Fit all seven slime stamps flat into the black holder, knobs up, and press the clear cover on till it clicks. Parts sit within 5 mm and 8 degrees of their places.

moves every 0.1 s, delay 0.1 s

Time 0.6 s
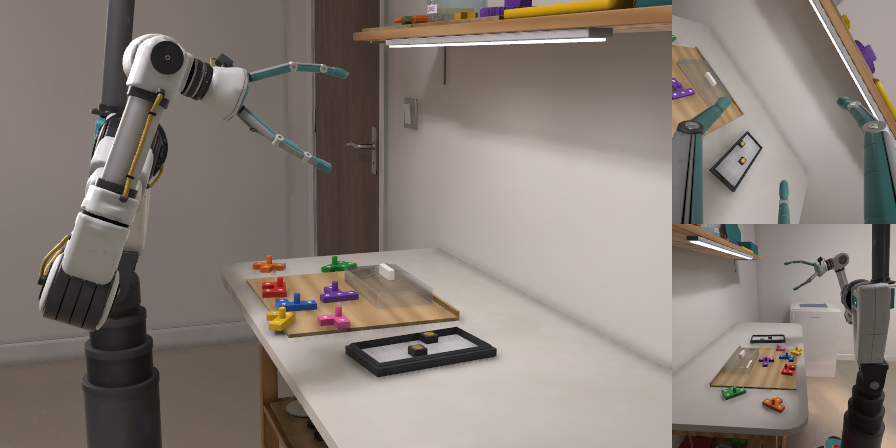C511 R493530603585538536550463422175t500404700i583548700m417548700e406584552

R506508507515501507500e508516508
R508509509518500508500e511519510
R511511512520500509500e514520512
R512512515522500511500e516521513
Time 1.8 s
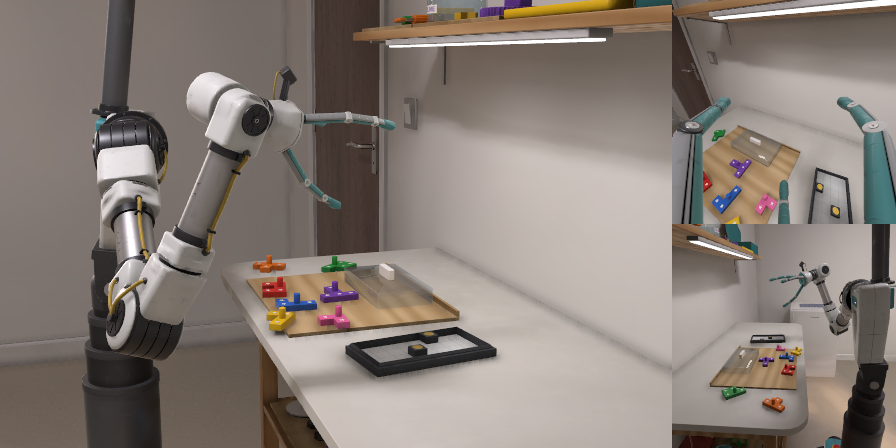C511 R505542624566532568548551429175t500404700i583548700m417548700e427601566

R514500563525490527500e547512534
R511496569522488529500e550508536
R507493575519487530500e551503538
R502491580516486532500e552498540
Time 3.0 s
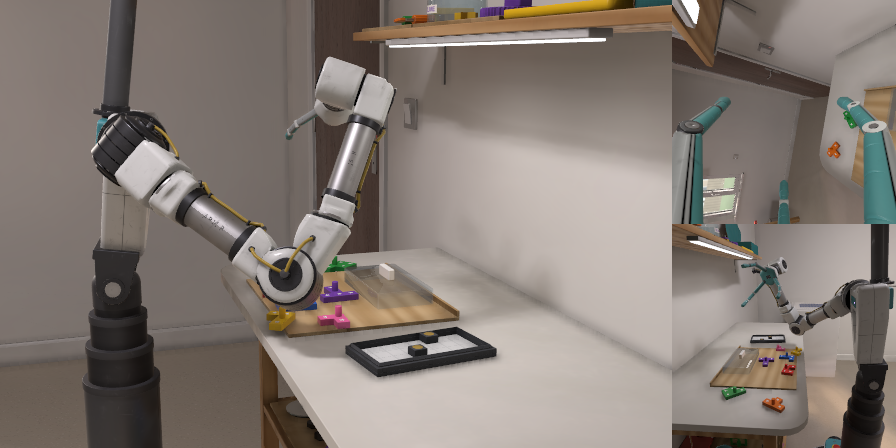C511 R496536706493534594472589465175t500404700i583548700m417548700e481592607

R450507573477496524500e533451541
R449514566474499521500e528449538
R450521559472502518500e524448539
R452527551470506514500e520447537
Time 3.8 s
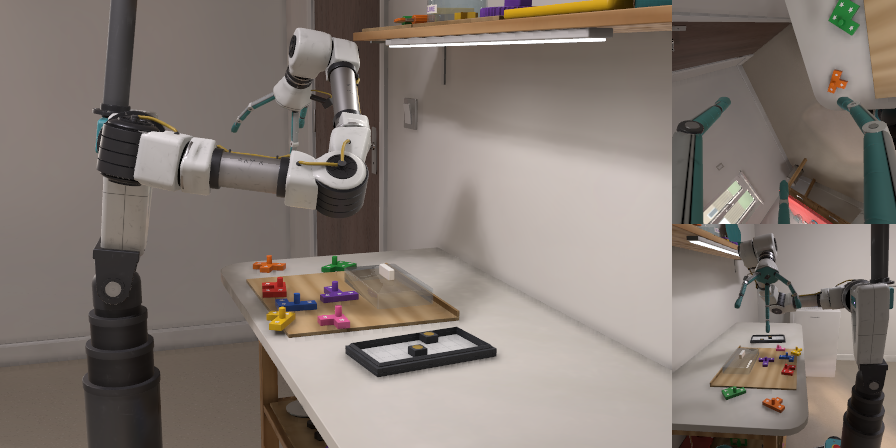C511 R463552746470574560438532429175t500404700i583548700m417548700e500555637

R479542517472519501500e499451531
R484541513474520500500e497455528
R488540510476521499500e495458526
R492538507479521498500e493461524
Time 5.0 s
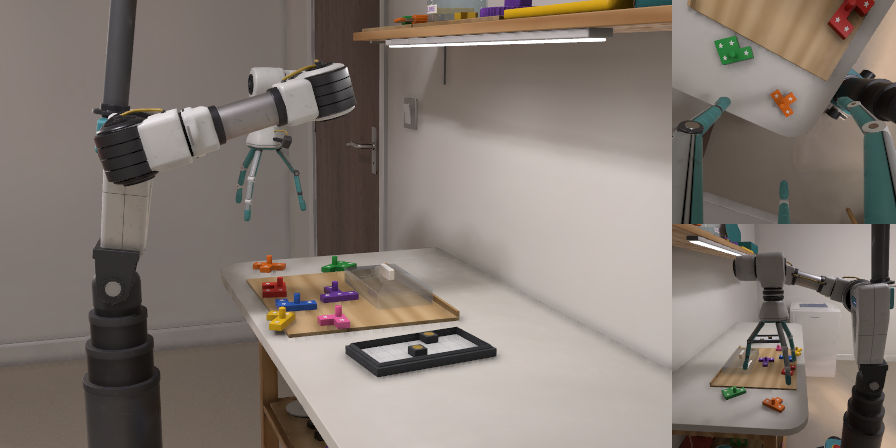C511 R456590751496600506402497480175t500404700i583548700m417548700e494517665

R503508499496507497500e496493506
R502505499498505498500e498496502
R500502500e499498501
hold
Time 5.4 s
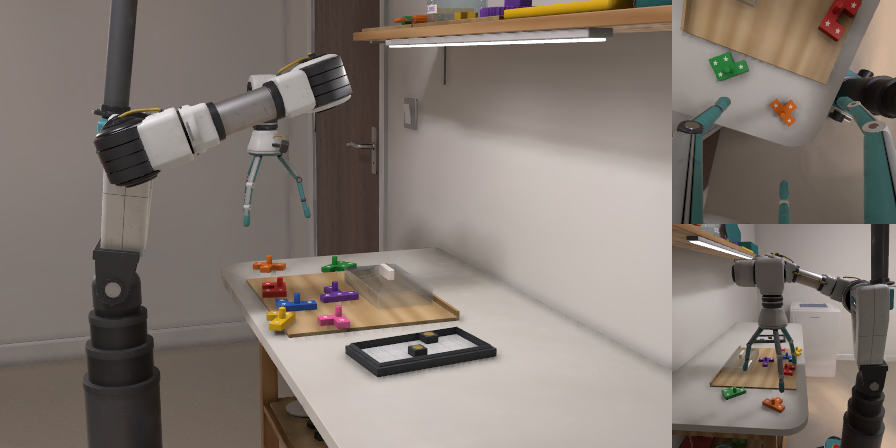C511 R458594750500600500400500490175t500404700i583548700m417548700e492513667

R498500501
hold
hold
hold
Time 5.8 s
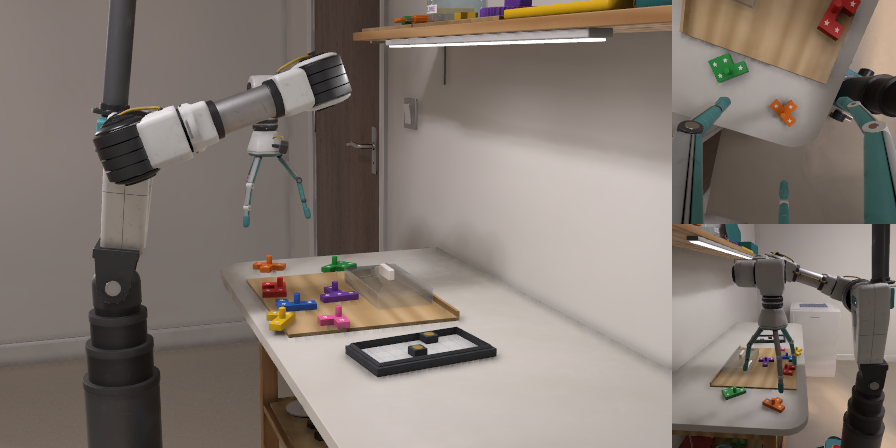C511 R458594750500600500400500491175t500404700i583548700m417548700e492513667

hold
hold
R498498501
hold
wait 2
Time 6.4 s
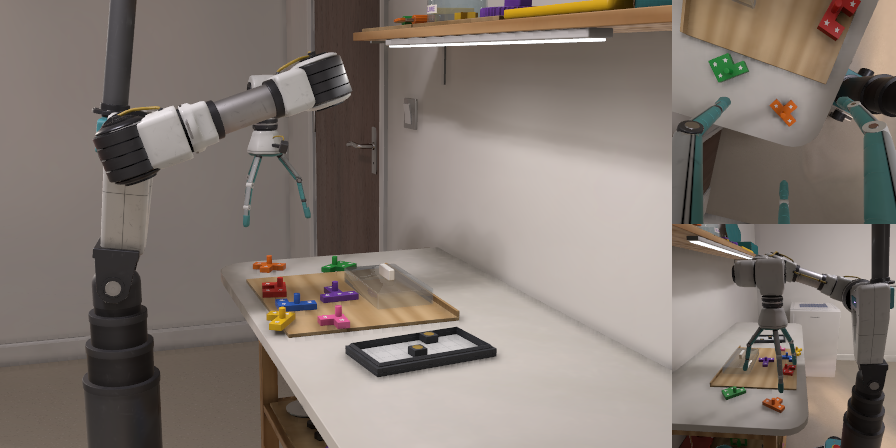C511 R458594750500600500400500491175t500404700i583548700m417548700e491513667

R499501501t500502500i499499500m501499500
R499503501t500507500i494497500m506497500
R499505501t500512500i490494500m510494500
R499507501t500511500i490495500m510494500
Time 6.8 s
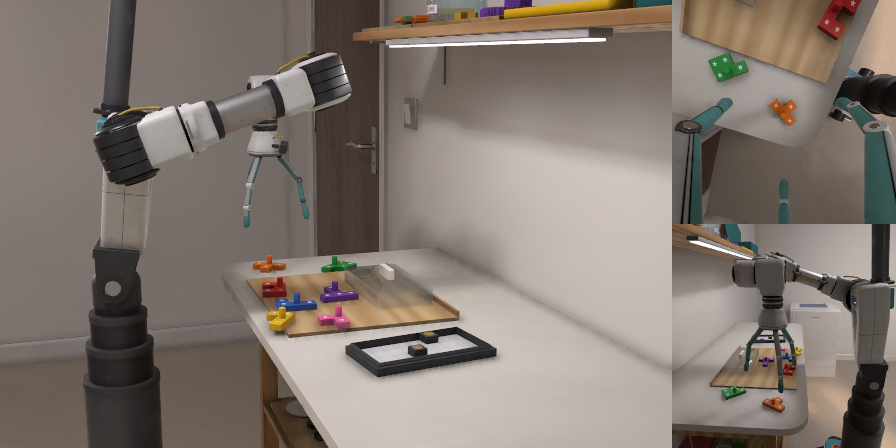C511 R458594750500600500400500491170t500409700i579546700m421546700e492513668

R499508500t500511500i491495500m509495500
R499509500t500511500i490495500m510495500
R499510501t500511500i491494500m509495500
R499512501t500511500i491494500m509494500
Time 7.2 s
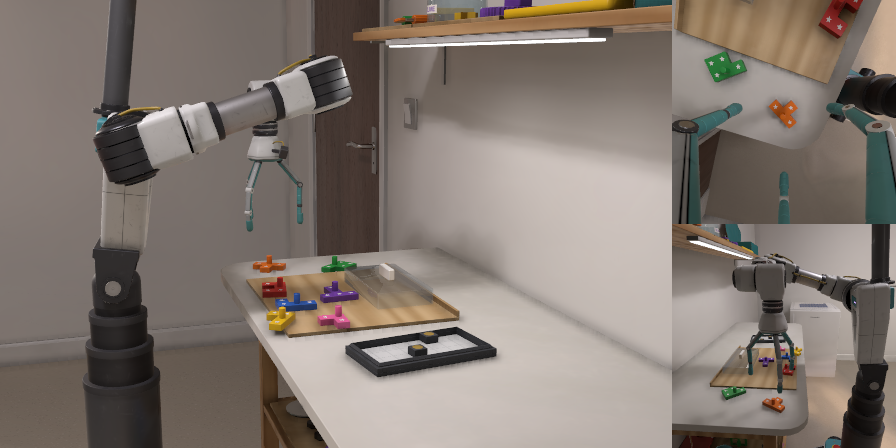C511 R458597750500600500400500491139t500424700i566538700m434538700e492514668

R498513501t500511500i491494500m509494500
R498514501t500511500i490495500m510494500
R499515501t500511500i490495500m510495500
R499515501t500511500i490495500m510495500
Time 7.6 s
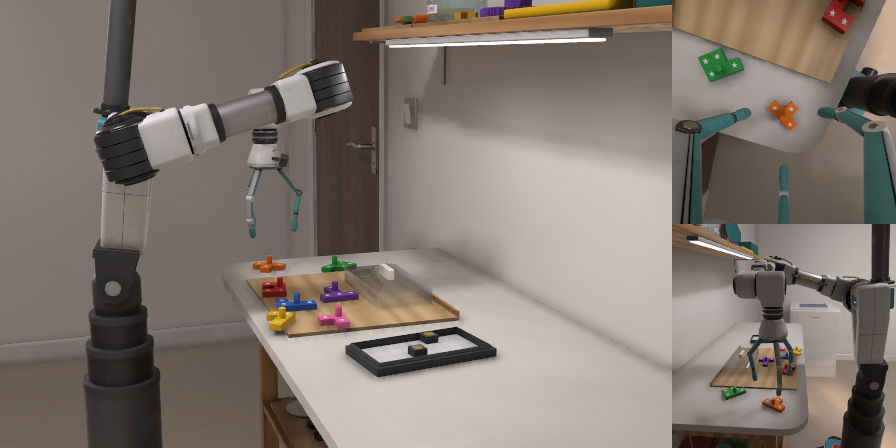C511 R458602750500600500400500491112t500439700i554531700m446531700e492516668

R499515500499500500500t500511500i490494500m510494500
R499514500t500512500i490494500m510494500
R499513501t500512500i490494500m510494500
R499511501t500512500i490494500m510494500
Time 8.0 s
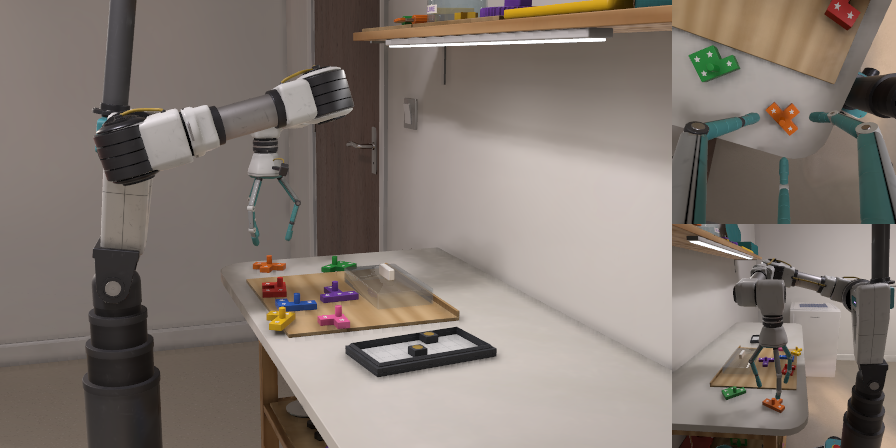C511 R458607750500600500400500491083t500454700i542524700m458524700e493519669

R499510501t500512500i490494500m510494500
R499509500t500512500i489494500m511494500
R499508501t500513500i489494500m511494500
R499507501t500513500i489494500m511494500
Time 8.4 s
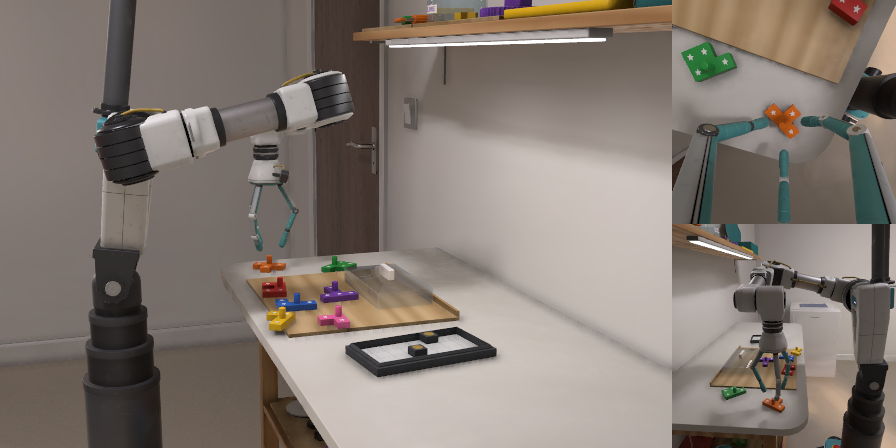C511 R458611750500600499400500491053t500469700i529517700m471517700e493521670

R499506501t500506500i489494500m511494500
R499504501t500505500i495497500m505497500
R499502500i499499499
Rt500507498i494496498m506496498
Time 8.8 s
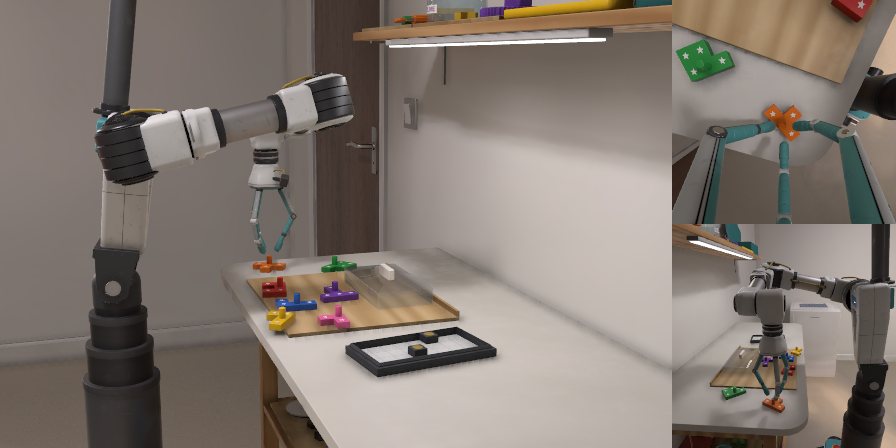C511 R458613750500600499400500491029t500479700i518511700m482511700e493523670

Rt500501500i498499500m502499500
Rt500499500
hold
R499501501
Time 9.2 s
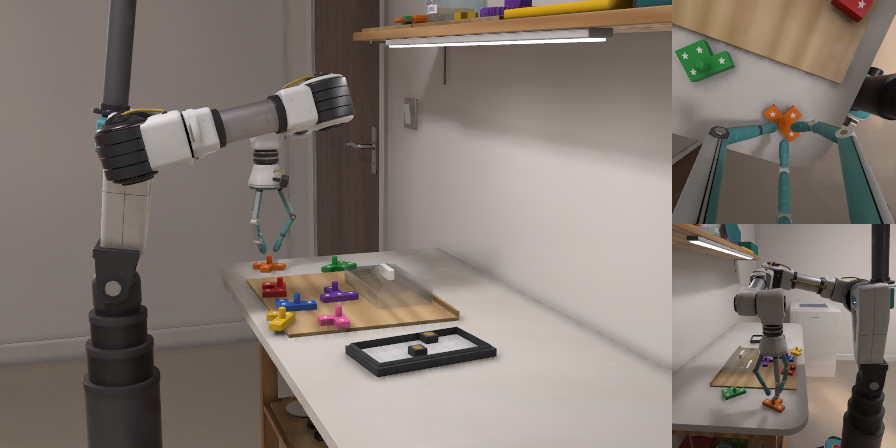C511 R458614750500600500400500491025t500481699i516510699m484509700e493523670

R500505501500499499500
R501511501t500503500i498498500m502499500
R501514501t500504499i495497498m505497498
R500514501t500502500i498499500m502499500
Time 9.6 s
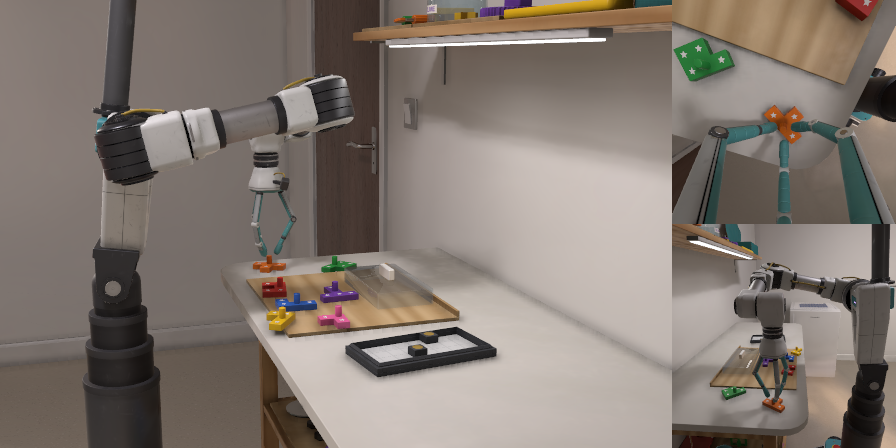C511 R459616750500600500400500490023t500482699i515509700m485509700e493523671

R500510501t500503499i496497499m505497499
R500506501t500500501i501501501m499501501
hold
hold
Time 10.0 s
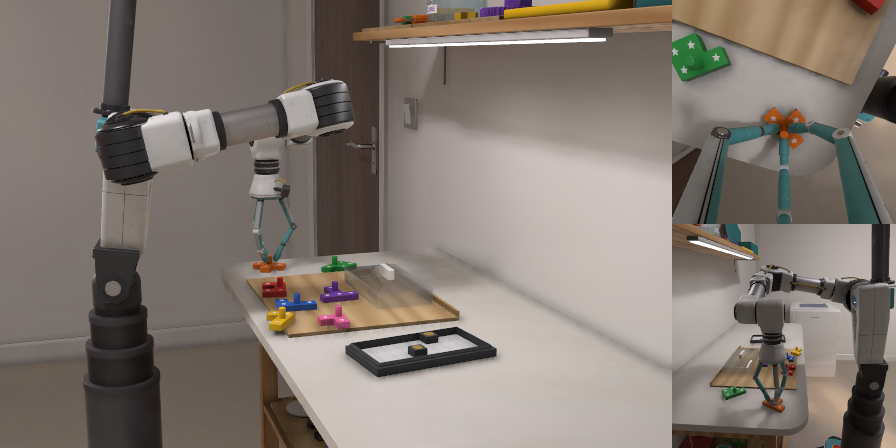C511 R459619750500600500400500490016t500485699i512507699m488507699e494526671

hold
Rt500506500i496497500m504497500
hold
Rt500506500m504497500
Ri496498500m505497500
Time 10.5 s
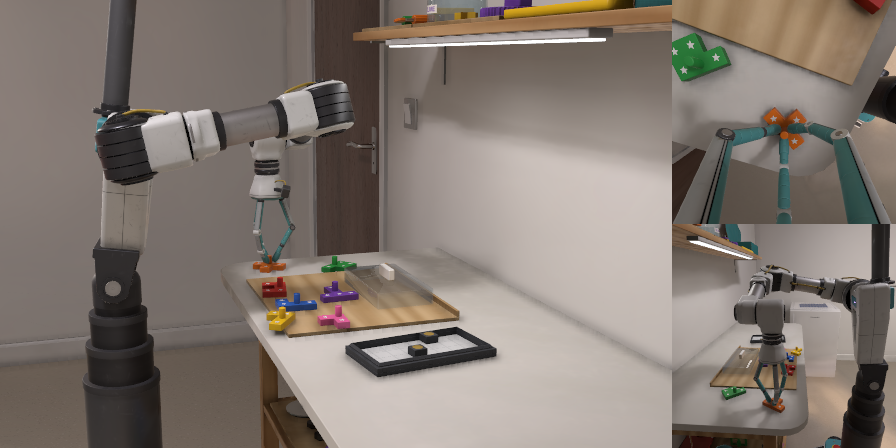C511 R459620750500600500400500490011t500489700i511506700m490506700e494526671

Rt500505498i495497498m505497498
Rt500510496i489493495m511493495
Rt500515494i483490492m517490492
Ri483490492m517490492
hold
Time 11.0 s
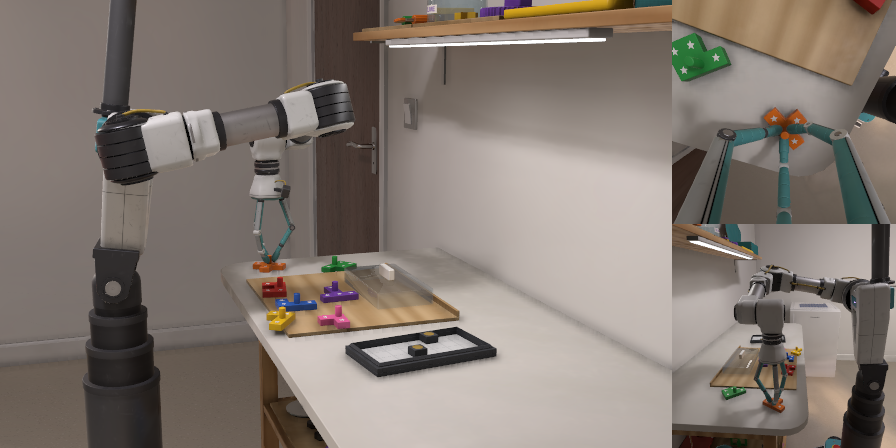C511 R459620750500600500400500490008t500491699i510506699m491505699e494526671

Rt500513495
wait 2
R498485500
R500472497500499500500
R509463480500491500500
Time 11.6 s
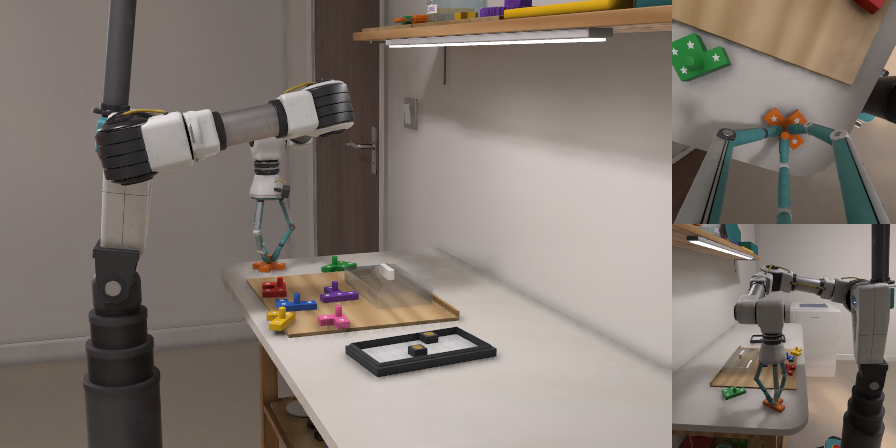C511 R459619750500600500400500490008t500491699i509506699m491505699e494525671

R520467459500482500500
R530475441500474500500
R535484432500471500500
R535490430499469500500
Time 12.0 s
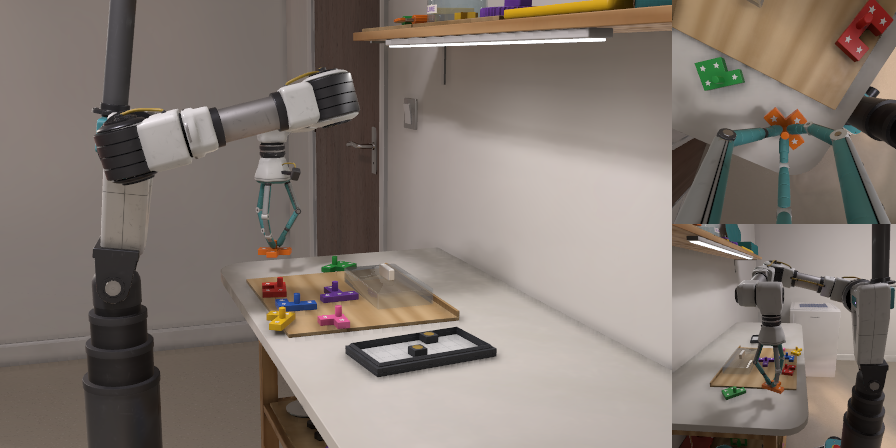C511 R465608739501600500404501473007t500491699i509506699m491505699e496520657

R535494429499469500500
R535496429499468500500m518491492e495508418
R536497430499468500500e489508418
R536498430499468500500e483509421
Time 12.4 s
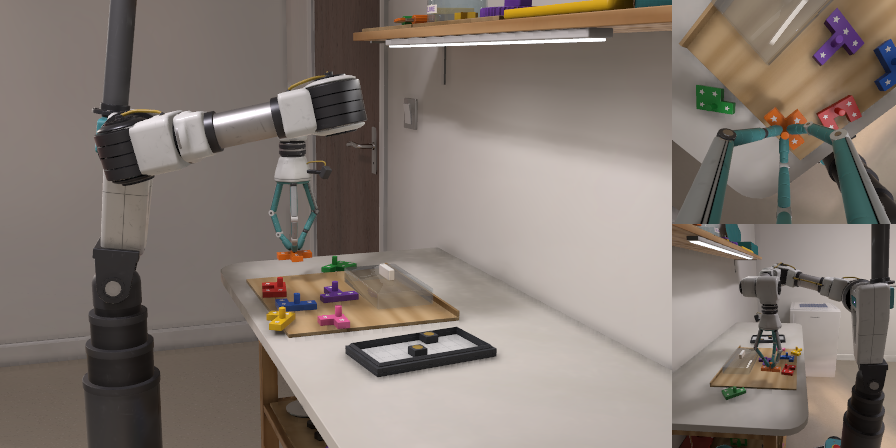C511 R477605714500600501420501440007t500491699i509506699m491505699e498522628

R536498430499468499500e477510423
R535499430499468499500
R535499430499468499500
R535499430499468500500
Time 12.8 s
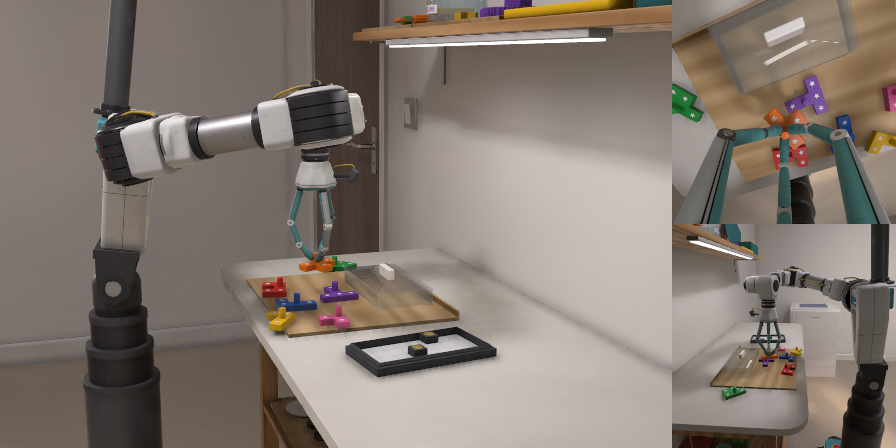C511 R491605689501600501448501414007t500491699i510506699m491506699e491525600

R536499430499468500500
R536499430499468500500
R535499430499468499500e462510454
R535499430499468499500e463508460
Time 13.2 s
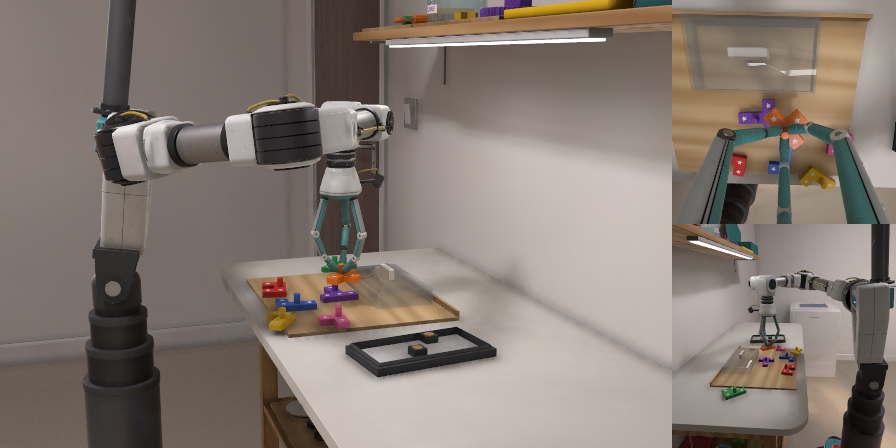C511 R503605665500600501484501401007t500491699i510506699m491506699e478531579

R536499430499468499500e464508464
R536499430499468499500e468507471
R536500429499468499500
R536500429499468499500
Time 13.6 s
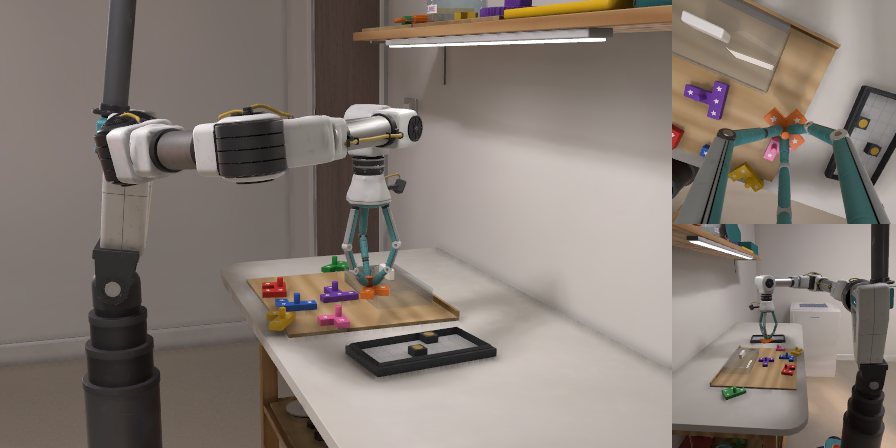C511 R516605640500600501522501402007t500491699i510506699m491506699e466533566

R535501430499468499500t500512496i482490492
R534503431499469499500
R532505436499471499500
R524511451499478500500
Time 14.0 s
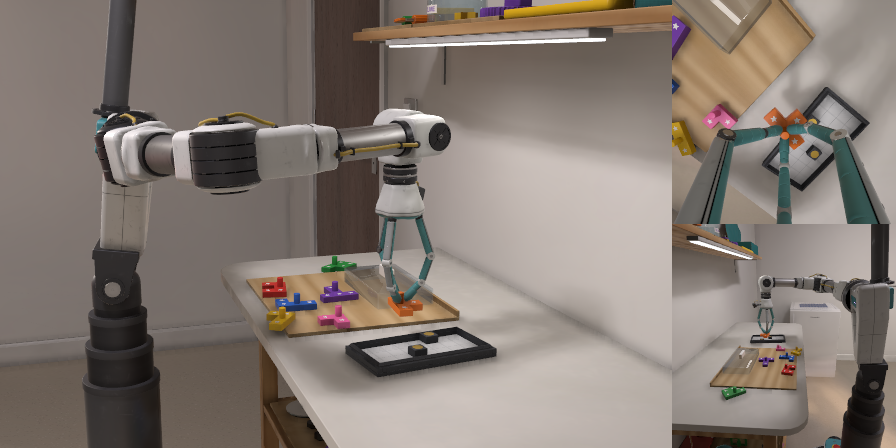C511 R529606615501600501556501417007t500491699i510506699m491506699e458536560

R515516470499485500500
R507513487
R502506496499497499500
hold
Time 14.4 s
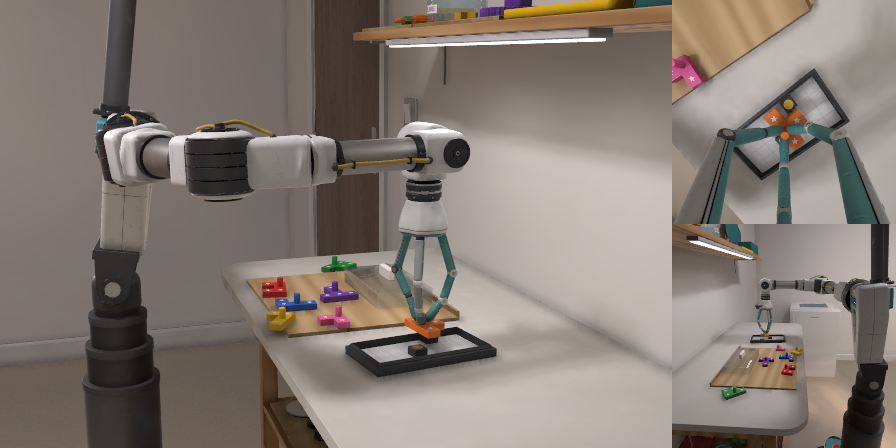C511 R536611601500600501572501431007t500491699i510506699m491506699e457538559

hold
hold
hold
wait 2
R499498502
